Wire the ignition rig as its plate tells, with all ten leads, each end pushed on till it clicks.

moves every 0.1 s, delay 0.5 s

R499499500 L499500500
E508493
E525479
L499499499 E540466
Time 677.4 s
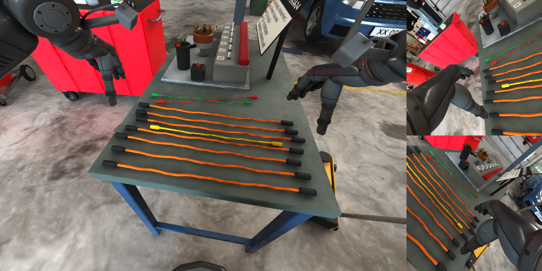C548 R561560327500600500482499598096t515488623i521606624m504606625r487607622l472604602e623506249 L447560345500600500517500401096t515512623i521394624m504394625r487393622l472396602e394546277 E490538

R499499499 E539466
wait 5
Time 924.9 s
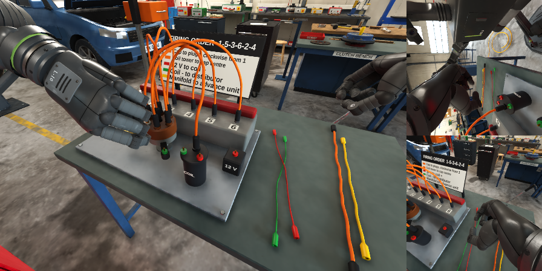C539 R564539322448583517531500595008t517530607i518564608m506544574r490540566l479539559e637535244 L477543307556572540443500582009t518470606i518436608m506457574r490459566l479461559e389553277 E500530

B488466519
B491475515
B494484510
B496492505
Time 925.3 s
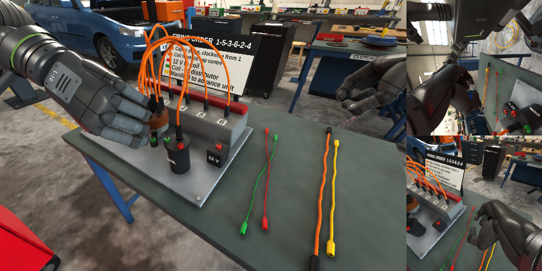C539 R563539322447583517531500595008t517530607i518564608m506544574r490540566l479539559e636535244 L477543306556572540443500582009t518470606i518436608m506457574r490459566l479461559e387553277 E500530

hold
hold
hold
hold
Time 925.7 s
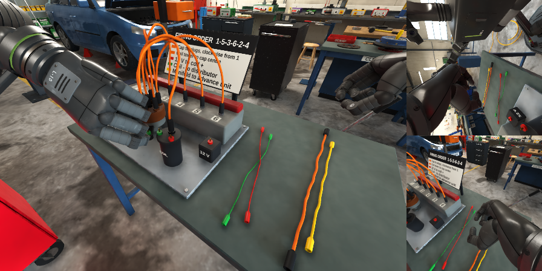C539 R563539322447583517531500595008t517530607i518564608m506544574r490540566l479539559e634535244 L476543306556572540443500582009t518470606i518436608m506457574r490459566l479461559e386553279 E500530

hold
hold
hold
hold
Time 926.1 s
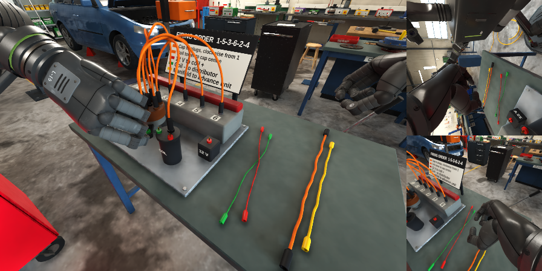C539 R563539322448584517530500595008t517530607i518564608m506544574r490540566l479539559e635535243 L477543306557572540443500582009t518470606i518436608m506457574r490459566l479461559e387553279 E500530

R499502503500497497500 L503502499499499502500
R499506509500493494500 L509506499497497504500
R498513519499487489500 L519513500493494508500
R497518527499482484500 L526518501490492511500
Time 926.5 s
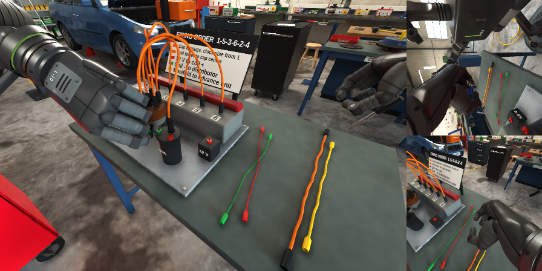C539 R564539322448583517531500595008t517530607i518564608m506544574r490540566l479539559e635535243 L477543306557572540443500582009t518470606i518436608m506457574r490459566l479461559e386553279 E500530

R496523535499478480500 L533523503487490514500
R496526539499475477500 L536527503486489516500
R495528540501474476500e480488536 L538528503485488516500e536486524
R495528539504474477500e479491533 L538528502484488515500e539488522
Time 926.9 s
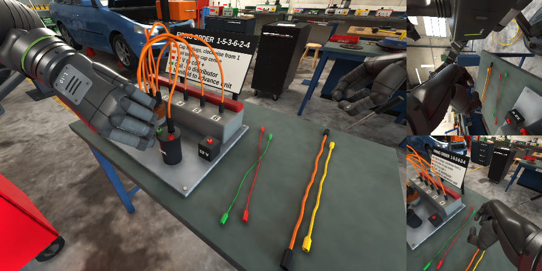C539 R564542326453588512521498598008t517530607i518564608m506544574r490540566l479539559e634534246 L480546307550577538439500579009t518470606i518436608m506457574r490459566l479461559e389552282 E500530

R495528538507473477500 L539528502483487515500e542492521
R495528538510473477500 L539529502482487514500e545497520
R495528538512474478500 L539529503481487513500e544501517
R495529538513474479500 L538530503481488512500e546505515
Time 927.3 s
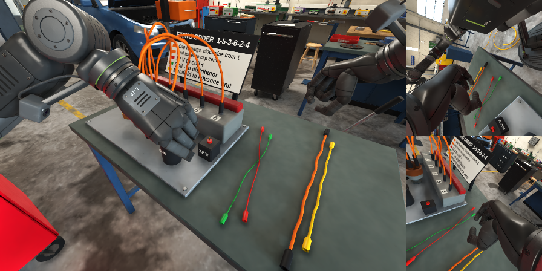C539 R563553341481598499487498599008t517530607i518564608m506544574r490540566l479539559e626529260 L494558308527592527428501569009t518470606i518436608m506457574r490459566l479461559e402547291 E500530

R495528538515473480500 L539530503481488511500
R496529538517474482500 L537530503481488510500
R496529537519474484500 L533529502482489509500
R496528536519474486500 L527528499485490507500
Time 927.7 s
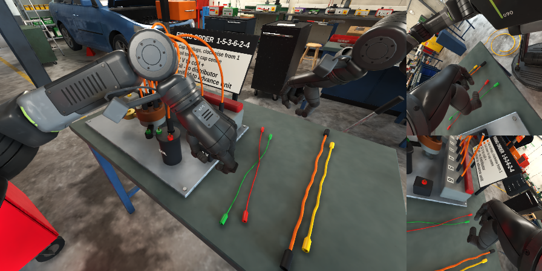C539 R562565357511599509450497587008t517530607i518564608m506544574r490540566l479539559e618528272 L509570308504600504416501555009t518470606i518436608m506457574r490459566l479461559e419545299 E500530

R498528534517477488500 L518527495490493505500
R500530530514482490500 L508527492494496503500e508514500
R501531524510488493500 L500526490e498513500
R502530519505493495500e490518512 L496524489e492514499
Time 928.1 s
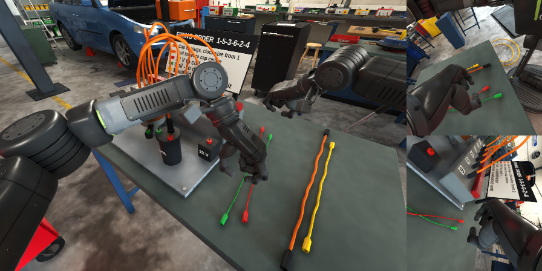C539 R561578375527588538421498562008t517530607i518564608m506544574r490540566l479539559e613535279 L524583309490597476408501540009t518470606i518436608m506457574r490459566l479461559e438551303 E500530

R503529515502497497500e489515511 L495522489e492514499
R504525511501499498500 L496518491e494511499
R503520506 L497514493e496508499
R502512504500500499500 L498508495
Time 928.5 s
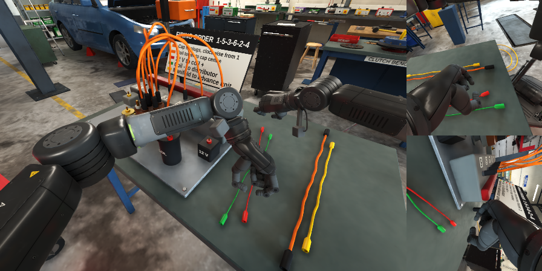C539 R561590388526575561408500539008t517530607i518564608m506544574r490540566l479539559e610544284 L529594306487593465406499534009t518470606i518436608m506457574r490459566l479461559e442557304 E500530

R500503502
hold
hold
hold
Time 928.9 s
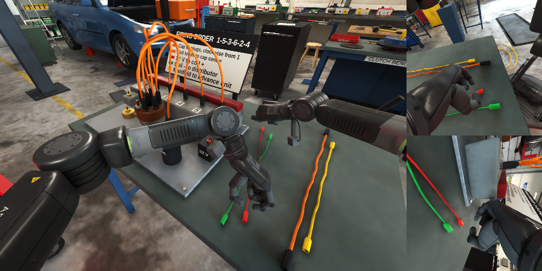C540 R562601393527573563407503536008t517530607i518564608m506544574r490540566l479539559e607550288 L528603302487593465406500533009t518470606i518436608m506457574r490459566l479461559e440561303 E500530

hold
hold
R498497498
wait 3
R499504499500502500500 L500504499
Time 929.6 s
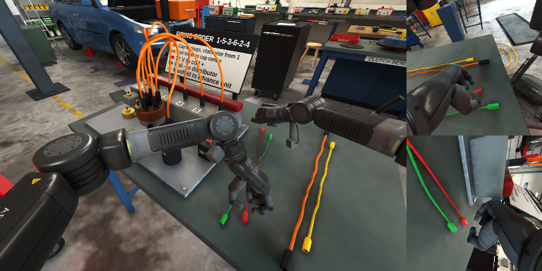C539 R563602394527573563407503536008t517530607i518564608m506544574r490540566l479539559e606551288 L528603302487593465406500533009t518470606i518436608m506457574r490459566l479461559e439562303 E500530

R499510499500503500500 L500510500
R499515499500503500500 L500515500499499500500
R500516499t500503500i500497500 L499516500t500497500i500502500
R500515499t500505500i500495500 L499515499t500495500i501505500
R499511499 L499512498
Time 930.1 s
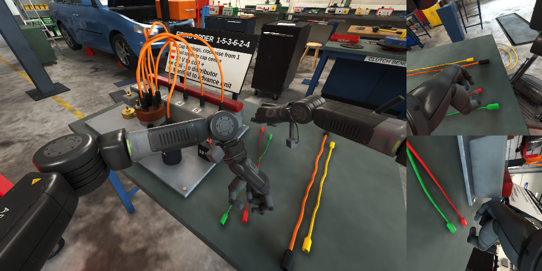C539 R562602394527573563407503536008t517530607i518564608m506544574r490540566l479539559e606550288 L528603302487593465406500533009t518470606i518436608m506457574r490459566l479461559e439562303 E500530

R499505499i501495500 L499506499i501505500
Ri501495500 Li500505500
Rt500497500i500499500 Lt500499500i499500500
Rt501502497i501496497m500500499r500500499 Lt500498498i500504498m500500499
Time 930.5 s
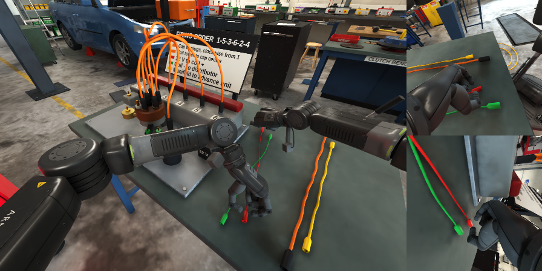C540 R563609394529573562408503539007t517531607i518562608m506543574r490540566l479539559e606553289 L528610302488592464405500533007t518469606i518437608m506457574r490459566l479461559e440566303 E500530

Rt501508495i501492495m500500497r500500497l500500497 Lt501493496i502509496m500500497r500500497l500500497
R500502498t501511494i502489494 Lt501489494i502513493l501500497
Rm500500497r500500497l501500497 Lm500500497
Rt501511495i502488494m500500497r500500497l501501498 Lt501489495i502511494m500500497r500500497l501499498
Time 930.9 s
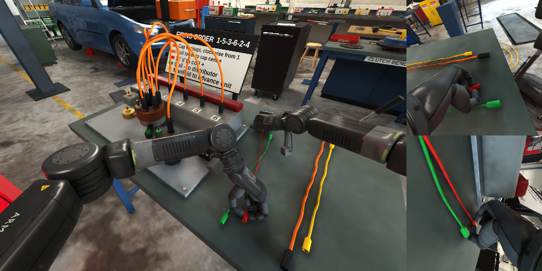C539 R562610395529573562408503539002t517534607i518558609m506543574r490540566l479539559e605554290 L528612302488593464406500533001t518465606i518442608m506457574r490459566l479461559e440567303 E500530

Rm500500497l501501498 Lt501491495i502510495m500500497l501500498
R500501499499500500500m500500497r500500497l500500498 L499498499501500499500t500495498i501505498m500500497r500500497l500500498
R500499499497500500500m500500497l500500498 L499496499503500499500t500496498m500500497r499500497l500500498
R500494498493501502500m500500497r500501497l500500498 L499492499507500497500m500500497l500500498
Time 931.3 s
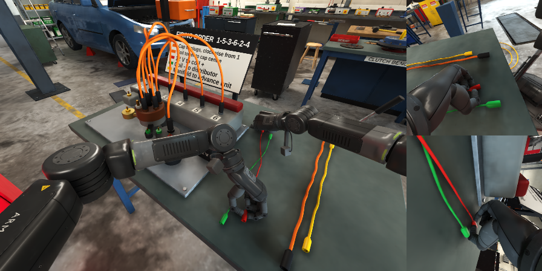C539 R562611395529573562408503539001t518535605i518557607m506544572r490540563l478539557e605554290 L528612302488593464406500533000t518465605i519444607m506457571r490459563l479461557e440567303 E500530

R499489496488501505500 L499487498512500495500t501495498m500500497r500499497l500499498e488485501
R497483493482500509500t501507496i502492495m500500497r500501498l500501498 L499483497519501493500
R495480489476500513500t500504498i501495497r500501498 L498481497526500491500m500499498r500499498l500499498
R493478485472500515500t500505498i501494497m500501498 L498479497530500489500
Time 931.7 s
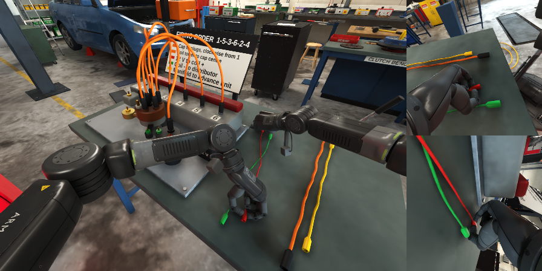C539 R562611395528574561408503539001t518535606i518557607m506544568r490540560l479540554e605554290 L528612302488593465405500533000t517465606i519444607m507457568r491460560l479460555e439567303 E500530

R491476481470501516500t500506497i501493496r499501499l500501499 L498475497532500488500
R489470476470503516500t500508496i501492495m500501499r499501499 L498468497533500488500m500499499r500498499l500499500
R488465471471504515500t501509496i502490495e475486512 L498462496533500488500
R488461468471505515500t501510495i502489494e478484508 L498457497532500488500
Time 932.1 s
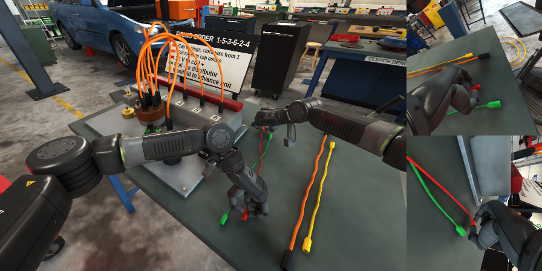C539 R562607392522587545408503540001t518535606i519557608m506544564r490541557l478541552e601553292 L528607303495599485406500533000t518465606i519444608m507456564r490459557l479459552e432560302 E500530

R488459466472507515500t501511495i502488493r500501500 L497454500531500488500
R488460468474511514500t501511494 L495455509529499490500
R490462471477515514500t501513494i501487492 L492457520526499491500
R492464477481521514500t501511495i500489493 L489459529522499493500e480491491
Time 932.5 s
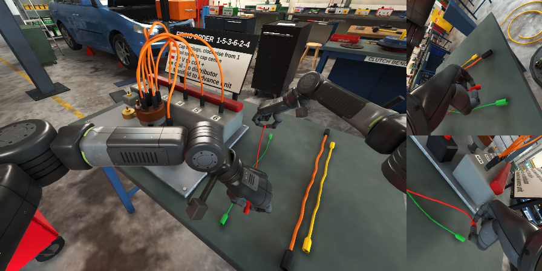C540 R558598383502600505409500542001t518535606i518557608m506545563r490542556l478542551e592550297 L528596304511595530406500533001t518465606i519444608m507455563r490458556l478459551e423548300 E500530

R494466480484526514500i500488492 L486461537519498494500e478493490
R494466483486528513500i500489493 L485463540517498494500e479493489
R495468484488529513500t502512494i500488492 L486466539516499494500e482496490
R495474487491525512500t502510495i501489493 L488472532513499496500e486499493
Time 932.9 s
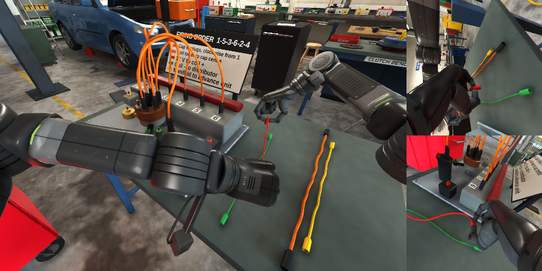C539 R553581369479593469415499553001t518535606i521556608m506545563r490543556l478542551e593546296 L528578307523571567405500533001t518465606i519444608m507455563r490457556l478458551e417541298 E500530

R496480490494519510500t502509496 L491480523509499497500
R497487494496512506500t502505498i500493496r500500499 L494489512505499498500
R498493497498506503500 L497495505
R498497498499502501500 L498498500501500500500
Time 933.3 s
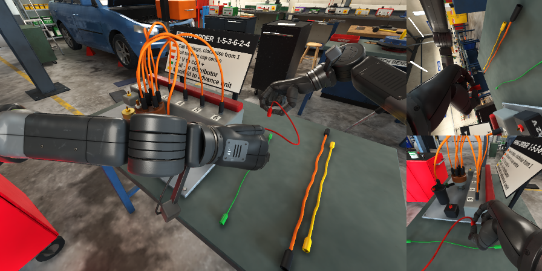C539 R549567361450578463440499580001t517535606i520557608m506545563r490543556l478542551e610544285 L522561323527549583405500531001t518465606i519444608m507455563r490457556l478458551e408538293 E500530

L499499499
hold
R499498499
hold
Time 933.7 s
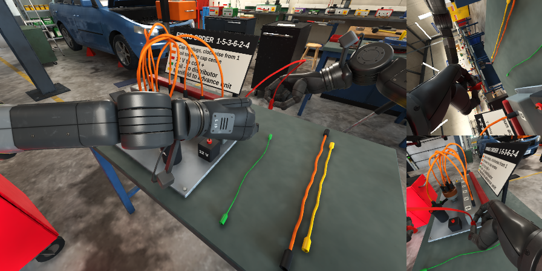C539 R547560359433568472461500592001t518534607i519556608m506545563r490543556l478542551e617543278 L519554332528538588404500530001t518465606i519444608m507455563r490457556l478458551e406539292 E500530

R498499499 L498499499
R493502498500501500500 L492500499
R485505497500502500500 L484502499501502499500
R472511497500503500500e498497501 L470505499501503499500
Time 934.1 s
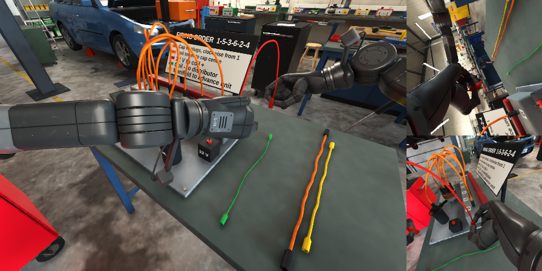C539 R547560358432568472462500593001t518534607i519556608m506545563r490543555l478542550e617543278 L519554332528538588405500530001t518465606i519444608m507455563r490457556l478458551e406539292 E500530

R460516496501504499500e495496505 L457508500501505499500
R449520495501505499500 L445510501502506500500
R446521495500506500500 L441512501502507500500t501494497
R452519495500505500500 L449510501502506499500t501493497i501507497
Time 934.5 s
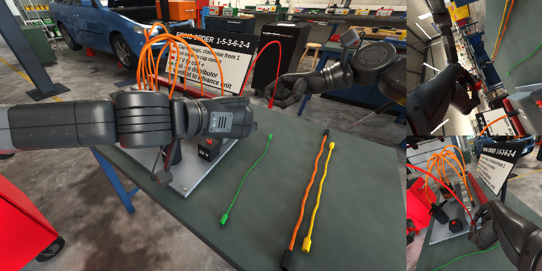C539 R546561358432568472463500593001t518534607i519556608m506545563r490543555l478542550e617543278 L517554332528538588405500530001t518465606i519444608m507455563r490457556l478458551e403540290 E500530

R462517496500504500500t500507497i500492495 L458507501501504499500t501492496i501508496e473506466
R468515497501504500500i500493495 L464506501501503500500t501490495i502509495e478525474
R469517497501504500500t500506498i501493496 L464507501501504500500e479536475
R468521497501503500500e481489513 L461509501501505500500i502509495
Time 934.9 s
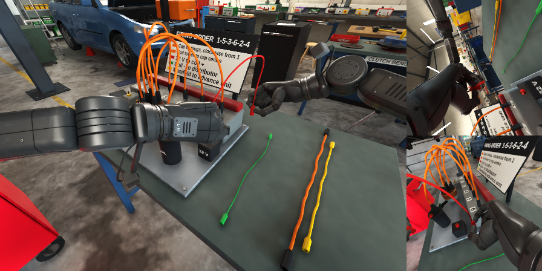C540 R529568357431568477468500595001t518534607i519556608m506545563r490543555l478542550e614542281 L500558332535535587407500537001t518465606i519444608m507455563r490457556l478458551e385540275 E500530

R474520498502503500500t500506497e483491511 L467506500501504500500t501490495
R485517499e488496508 L478503499501503500500
R494511499502501501500e494499504 L491500498501502500500t501488494i501511494
R500507500e498502502 Lt501492496i500507496
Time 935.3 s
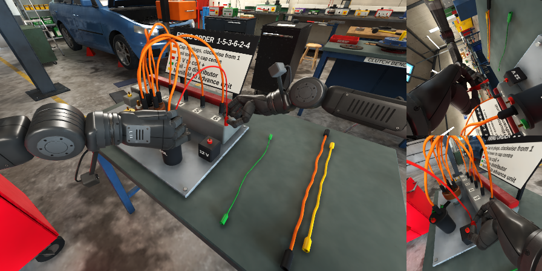C539 R513575356429568481474500597001t518534607i518556608m506545563r490543555l478542550e609539286 L482562333540533585409501542001t518465606i519444608m507455563r490457556l478458551e374548262 E500530

L501499499t501494498i501505498
hold
hold
Lt501494497i501506497
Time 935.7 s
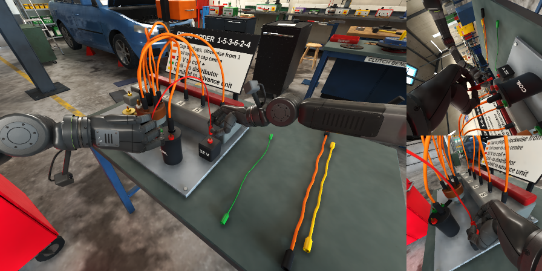C539 R504583355429569484477498597001t518534607i518556608m506545563r490543555l478542550e604537289 L471564333545532583412501547000t517465606i519444608m507455563r490457556l478458551e371554255 E500530

hold
hold
Lt501493497
R502499499 L502499500
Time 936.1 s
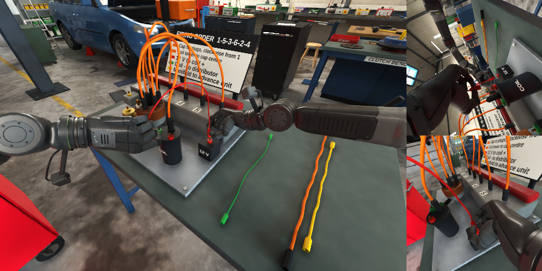C539 R504584355428568485477497597001t518534607i518556608m506545563r490543555l478542550e604537289 L470564333545532583412500547001t517465606i519444608m507455563r490457556l478458551e371554254 E500530

R502500499 Li501507496
R502500499 Lt501493496
hold
Lt501492496
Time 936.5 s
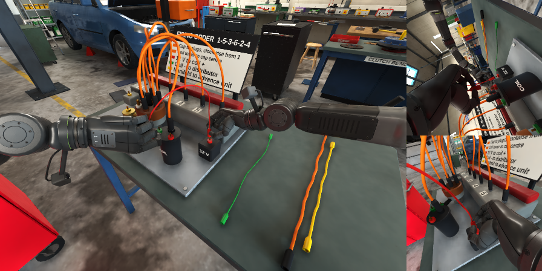C539 R504584355428568485477497597001t518534607i518556608m506545563r490543555l478542550e604537289 L470564333545532583412500547001t517465606i519444608m507455563r490457556l478458551e371554254 E500530

Li501508496
hold
R501500500 Lt502492496
R501502500
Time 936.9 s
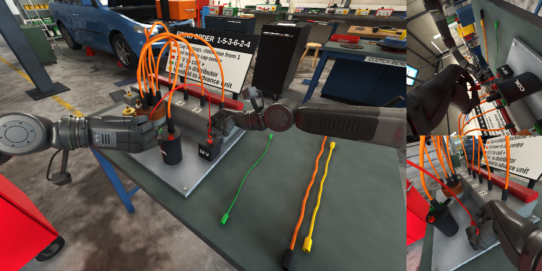C539 R504585355428568485477497597001t518534607i518556608m506545563r490543555l478542550e604537289 L471564333545532583412500547001t517465606i519444608m507455563r490457556l478458551e371554255 E500530

R501503499
R500503499
R500504499
R501504499
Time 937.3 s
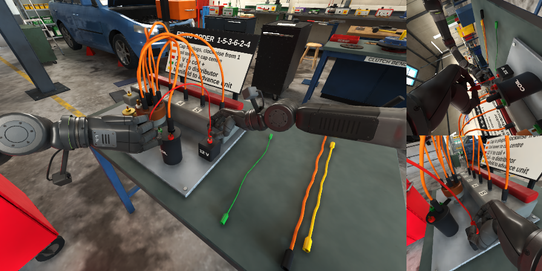C539 R505585355428568485477497597001t518534607i518556608m506545563r490543555l478542550e604538289 L471564333545532583412500547000t517465606i519444608m507455563r490457556l478458551e371554255 E500530

R501503498
hold
Rt500507497i502492496
Rt500509496i502491495
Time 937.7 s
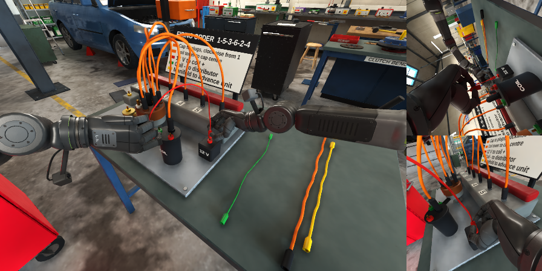C539 R504586356428568485477497597001t518534607i518556608m506545563r490543555l478542550e604539289 L471564333545532583412500547001t518465606i519444608m507455563r490457556l478458551e371554255 E500530

Rt500511495i502490494
R500502499t501517490i503484488m500500501r500500501l501499501
R501505498t503526483i505477481
R501507497t503527481i505476479l500500501
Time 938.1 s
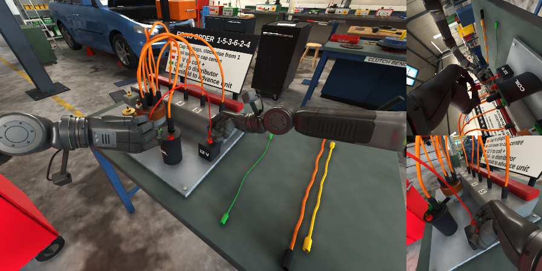C539 R505587356428568485477497597001t518534607i519556608m506545563r490543555l478542550e604539289 L471564333545532583412500547001t518465606i519444608m507455563r490457556l478458551e371554255 E500530

R501510497
R501511497m500500499
R502513496r500500499l500500499
R501514496
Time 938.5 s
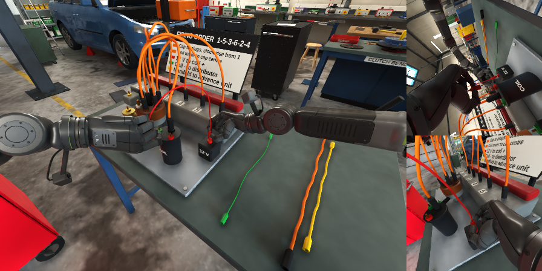C539 R505587356428568486477496597001t518534607i519556608m506545563r490543556l478541551e604539289 L471564333545532583412500547001t518465606i519444608m507455563r490457556l478458551e371554255 E500530

hold
Rt502527480i505475481
hold
hold
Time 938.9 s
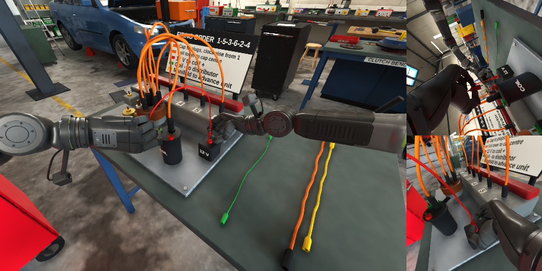C539 R505588356427567486477495597001t519535607i519556608m506545563r490543556l478542551e604540290 L471564333545532583412500547001t518465606i519444608m507455563r490457556l478458551e371554255 E500530

R501507497t502524484i505478484
R501505497t500511494i501489494
R501502498500500500500t500499500i500499500 L501499500
R501500499i500501500 L502499501
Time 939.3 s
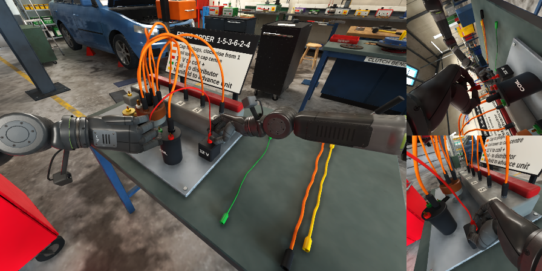C539 R505590355428568486477496597001t520535607i519557608m506545563r490543556l478542550e604540290 L471564333545532583412500547001t518465606i519444608m507455563r490457556l478458551e371554255 E500530

Rt500498500i500502500 L505501505500500499500
R500498499t500497500i500503500 L508503510
R503497499t500495500i500505500m500500501r500500501 L510506515499500498500
R507494500499500500500t499495500i500506500m500499505r500497503l500499501 L511507517499500498500
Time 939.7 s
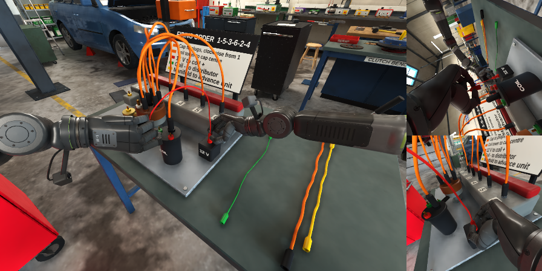C539 R505589355428568486477496597001t520535607i518557608m506545563r490543556l478542550e604540289 L471564333545532583412500547001t518465606i519444608m507455563r490457556l478458551e371554255 E500530

R513491501498500501500t498498500m500498507r500498506l501498505 L512507517499500498500
R518486502497499502500i499502500m500498508r500499504l501499504 L512506517499500498500
R525481503497499501500m500500506r500500503l501499506 L510504513499500498500
R527479504m500501504r500500502 L507503509
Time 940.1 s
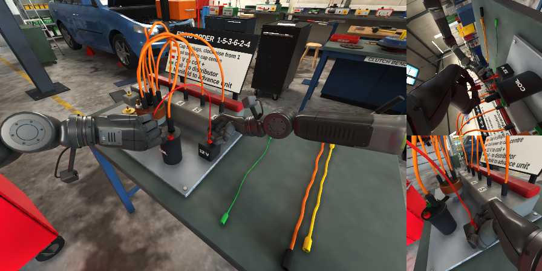C539 R505589355428568486477496597006t520531607i518560608m506545563r490543556l478542550e605540289 L473566337545532583412502547001t518465606i519444608m507455563r490457556l478458551e373556259 E500530

R522481504r500500502l501499504e509500492 L503501504500499499500
R515487502m500500502r500500502l500500502e505498495
Rr500500502
R502497499m500500501r500500502l500500501
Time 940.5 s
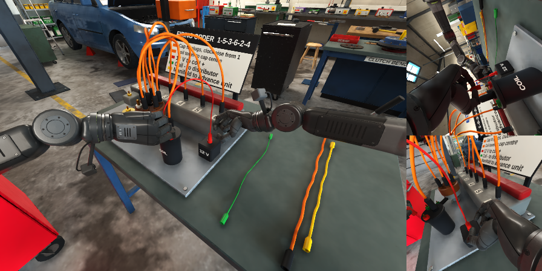C540 R512584356427566483477499597009t518529607i518564608m506543571r490541561l478540555e609544286 L478569344547532582412506548001t518465606i519444608m507455563r490457556l478458551e377559266 E500530

R500499499r500500502
hold
hold
L500500499499500502500
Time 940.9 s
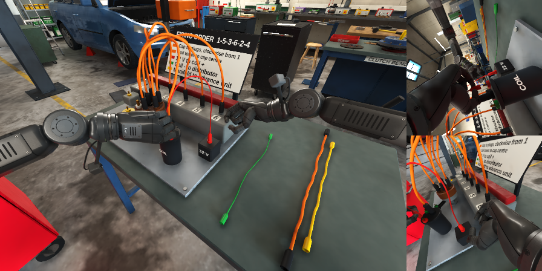C539 R519579358427566483477500597010t518529607i518564608m506543574r490540564l478539559e612544284 L478570346546532583412506547001t518465606i519444608m507455563r490457556l478458551e378559267 E500530

L500501499498500504500
L500502499
L501503499
L500504499t500492496
L500504499
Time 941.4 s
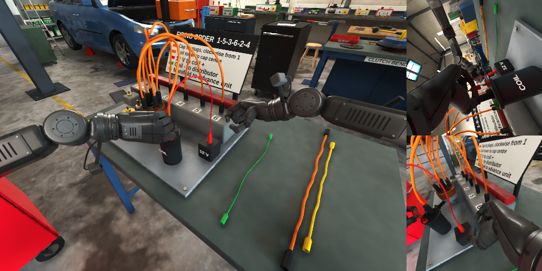C539 R519579358427566483477500597010t518529607i518564608m506543574r490540566l478539560e612544284 L478570346546532583412506547001t518465606i519444608m507455563r490457556l478458551e378559267 E500530

hold
L500501499t501491496i502509495
Lt501490495i502510494
Lt502489494i503511493
